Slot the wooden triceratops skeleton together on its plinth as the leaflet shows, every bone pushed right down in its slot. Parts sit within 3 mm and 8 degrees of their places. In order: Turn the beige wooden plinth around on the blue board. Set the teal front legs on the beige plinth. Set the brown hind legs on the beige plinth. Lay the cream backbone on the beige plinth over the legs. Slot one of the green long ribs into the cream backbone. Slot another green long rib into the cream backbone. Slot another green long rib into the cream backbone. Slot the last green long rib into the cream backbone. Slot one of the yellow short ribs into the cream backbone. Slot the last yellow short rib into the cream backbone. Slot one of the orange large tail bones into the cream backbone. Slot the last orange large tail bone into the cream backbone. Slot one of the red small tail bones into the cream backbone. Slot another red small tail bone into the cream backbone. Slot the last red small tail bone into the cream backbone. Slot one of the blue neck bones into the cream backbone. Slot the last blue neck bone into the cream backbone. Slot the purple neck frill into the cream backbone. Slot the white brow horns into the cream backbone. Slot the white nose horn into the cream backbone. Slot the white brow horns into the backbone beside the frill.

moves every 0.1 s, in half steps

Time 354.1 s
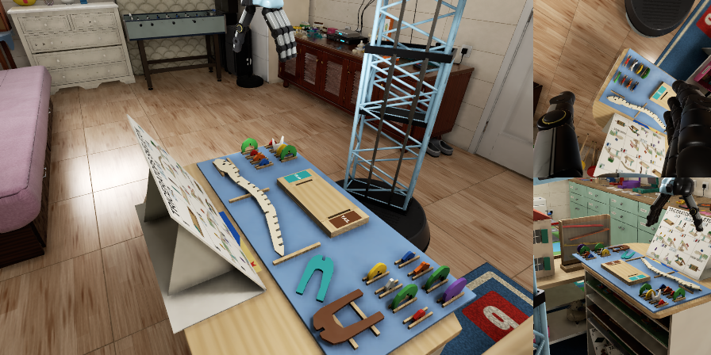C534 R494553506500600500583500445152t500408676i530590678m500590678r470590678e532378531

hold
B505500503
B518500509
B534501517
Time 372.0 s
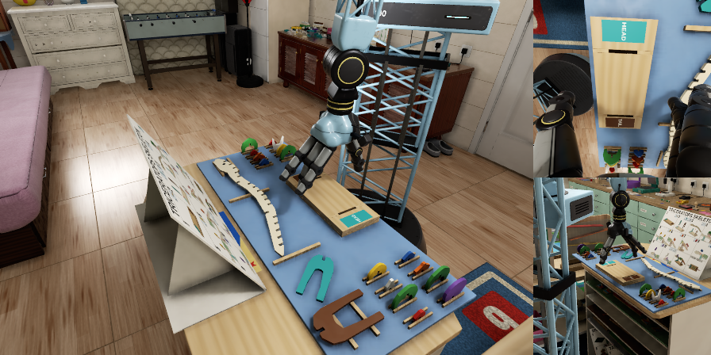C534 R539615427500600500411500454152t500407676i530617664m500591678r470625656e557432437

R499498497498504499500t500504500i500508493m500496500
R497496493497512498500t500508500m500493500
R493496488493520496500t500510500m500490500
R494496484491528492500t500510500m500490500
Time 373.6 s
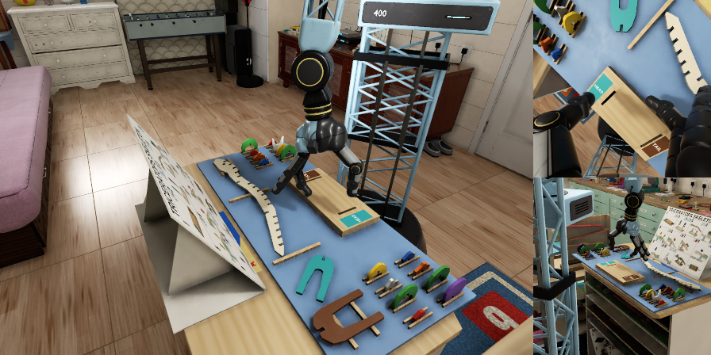C534 R533613408517596479411524538083t500444676i530621660m500550678r470625657e542435444

R486500462503538485500t500501500i500503497m500494499r500499501
R487500461504536486500t500509499i500500499m500481497r500496503
R489500457506536487500t500502500i500503497m500501500r500499500
R487500458507536485500t500503500i500503497m500506501r500501499
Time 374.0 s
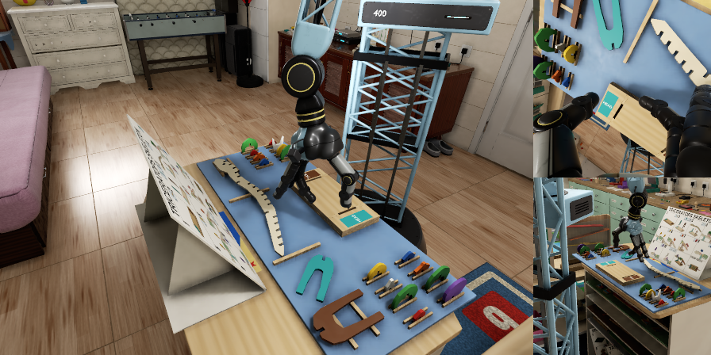C534 R531613400522595478427531560069t500449676i530619662m500542677r470622659e547438439

R487500461509536487500i500503497
R487502461509536487500i500503497m500504500
R488502459509536489500i500503497
R488504459511536490500i500504497
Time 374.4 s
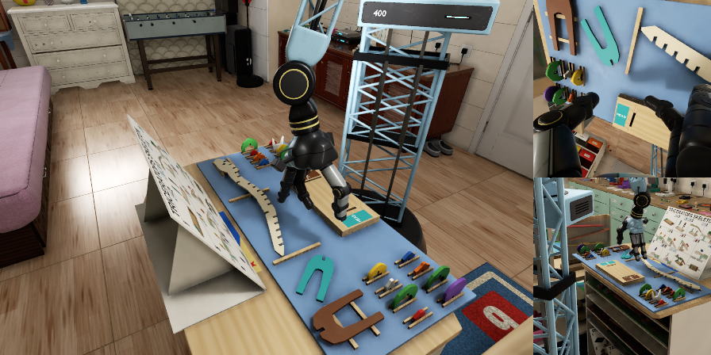C534 R528614392525594478447532579076t500449676i530617664m500548678r470625657e552443433

R489504462513536492500
R489504462513536492500e535530468
R491504463513536492500i500505496
R491506463514536493500i500505496
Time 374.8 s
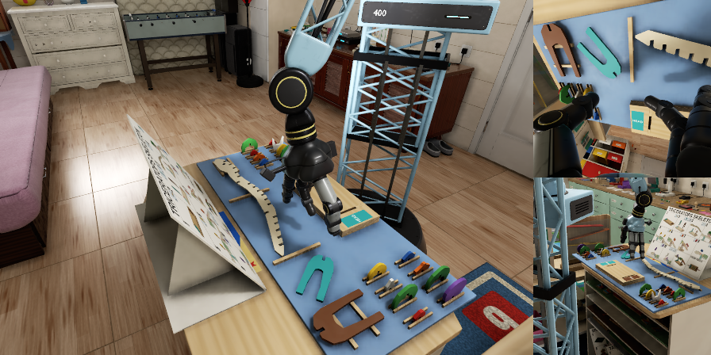C534 R526614384526595481471527592076t500449676i530621660m500549678r470625657e559449427

R490506465514536493500i500504496
R493508467515536495500
R492508468514536497500i500503497
R495508471516536498500i500503497
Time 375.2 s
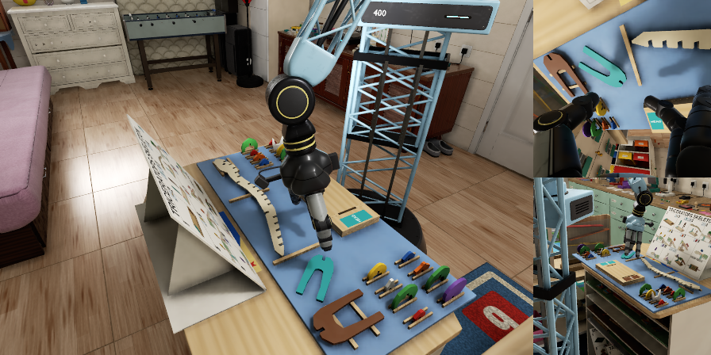C534 R524616378525596484497517598076t500449676i530622660m500549678r470625657e565455422

R491508473516538498500
R496510473514538500500i500505496
R496512476515536503500
R498514477515536503500i500503497
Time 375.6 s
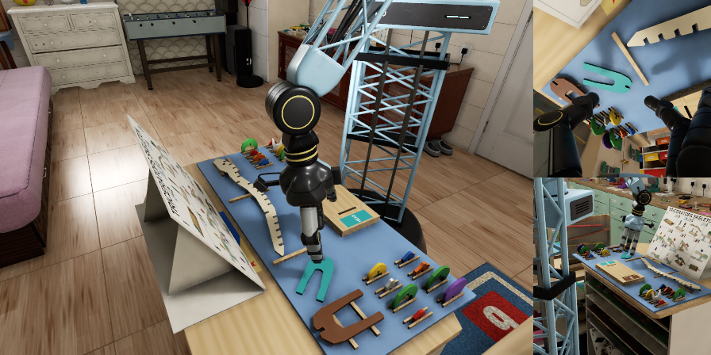C534 R523618373521597489523506597076t500449676i530625657m500549678r470625657e572461417

R500518478513534501500
R497520479511530502500
R501528484508522503500e526536486
R503534488505512503500e518538488
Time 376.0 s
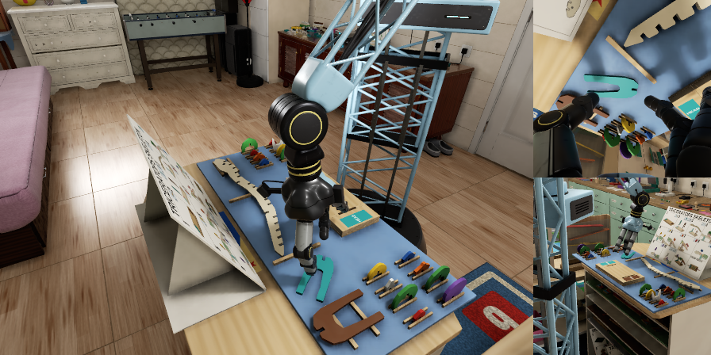C534 R523623369519598492541499591076t500449676i530625657m500549678r470625657e577468414

R506534494e510530492
R501518498499502502500
hold
hold
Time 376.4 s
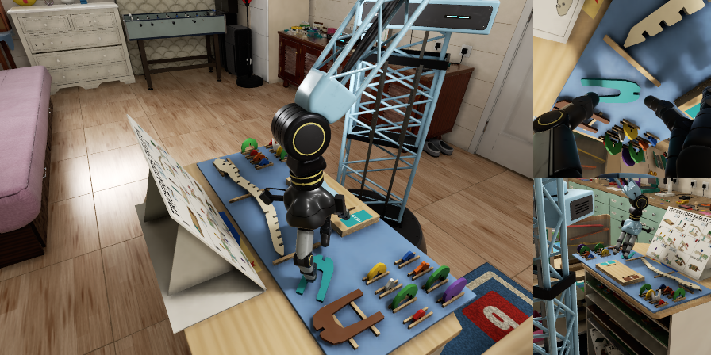C534 R523626369518598492542500591076t500449676i530625657m500549678r470625657e578472413

hold
R504514498500496500500
R509526497
R509532497500496500500
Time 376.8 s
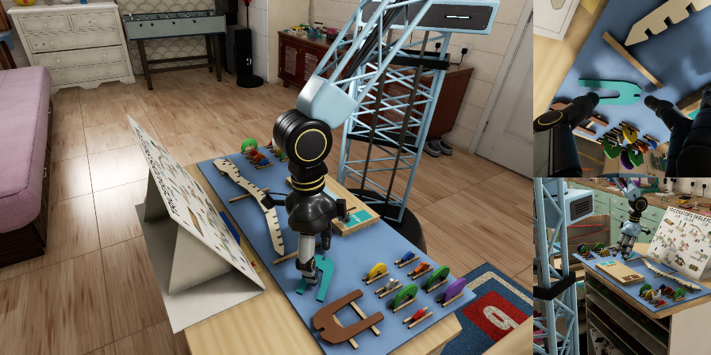C534 R524629368518598493540500591076t500449676i530625657m500549678r470625657e578474413

R506524494500498500500
R502516494
R498508489
R494506484
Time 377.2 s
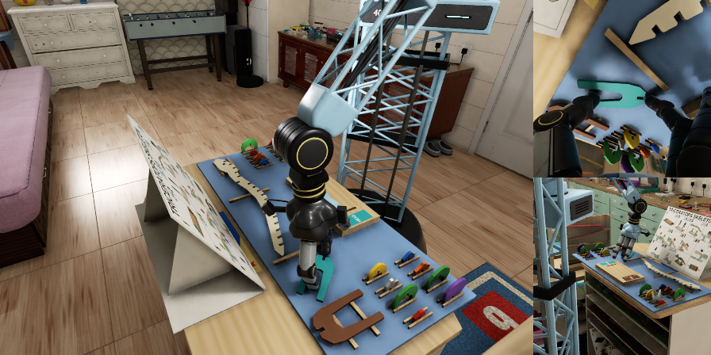C534 R524632367518598493540500592076t500450676i530625657m500550678r470625657e578477412

R491506477
R490506475t500498500
R489506474m500497501
R488506471
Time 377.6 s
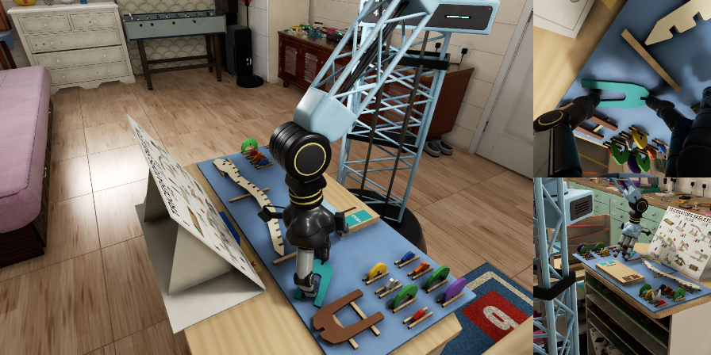C534 R522632362518598493540499592077t500451675i530625657m500551678r470625657e577480412

R489506474t500502498m500499501
R493506486502500504500t500506492m500499500
R500504500505500508500t500510487m500499500
R504504505503500509500t500511485m500500499
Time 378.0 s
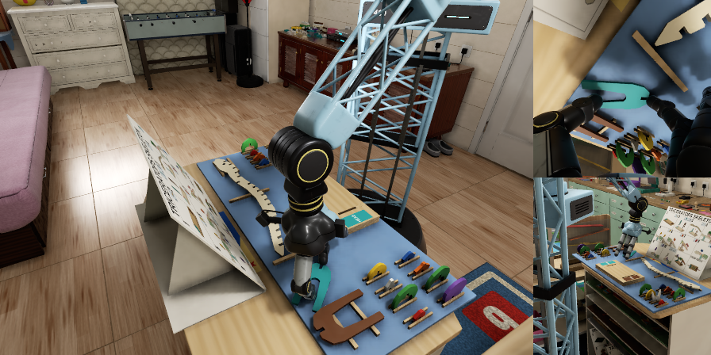C534 R522632360515599496540498592070t500458667i530625657m500551678r470625657e578484411

R506502506502500511500t500510495i500498502m500491500r500498502
R505502508505500510500t500501504i500495504m500490500r500496504
R505502510507500512500t500499506i500493506m500489500r500495504
R506502509505500510500t500501501i500493505m500489499
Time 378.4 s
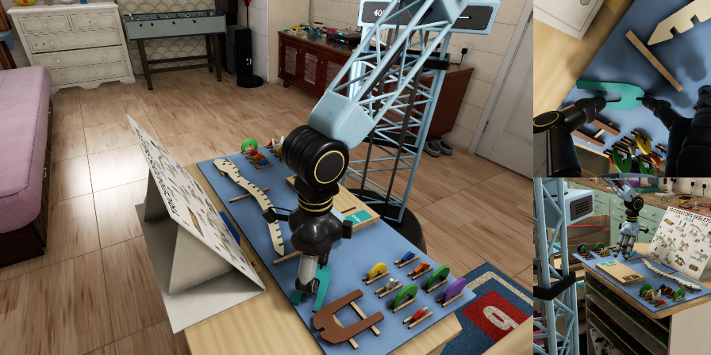C534 R522632361509600500540497592057t500462667i530619661m500543677r470620661e584484410

R505500508505500510500t500503498i500494505m500491499r500497502
R505500508505500510500t500504497i500495504m500492499r500494504
R505500508506500509500t500503497i500496503m500494499r500493505
R504500505i500496503m500495499
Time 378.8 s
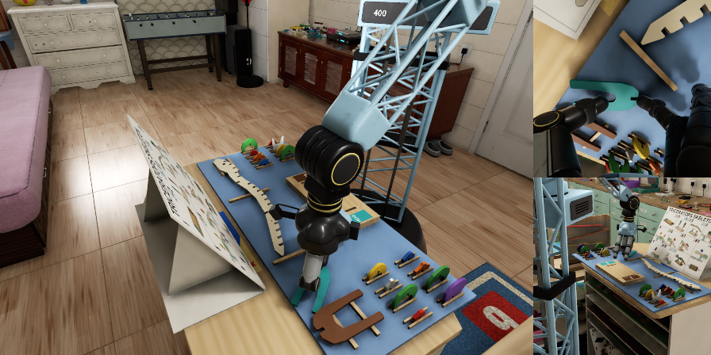C534 R523632363502600503540496592044t500467664i530613666m500534676r470614665e591484409

Rt500493500i500511491m500508496r500510492
Rt500494498m500506491
Rm500502487
Rm500500493
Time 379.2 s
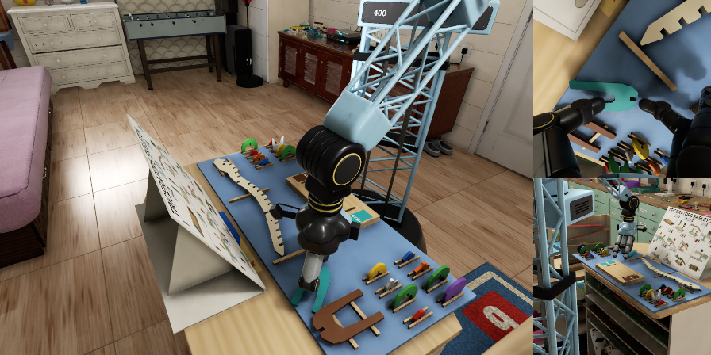C534 R523632363502600504540496592051t500462661i530624657m500536665r470624657e591484409

Rt500500499i500501499m500498493
Rt500500498m500498496
Rt500502498m500499499
Rt500506501i500496503m500489497r500496503
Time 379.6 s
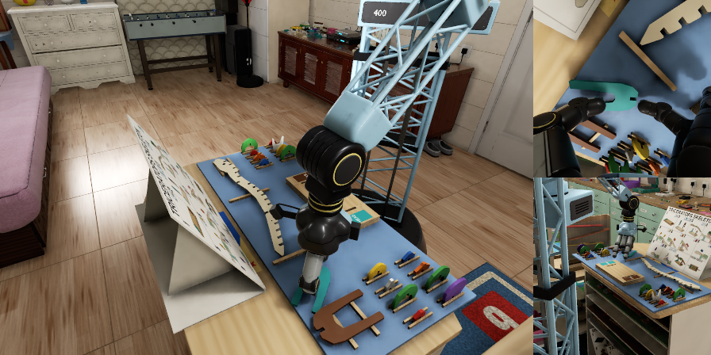C534 R523632363502600504540496592048t500463658i530624657m500535662r470624657e591484409

Rt500501499i500501500m500500499r500501500
Rt500502501i500499501m500495498r500499501
Rt500498499i500502498m500505500r500502499
Ri500501499
hold
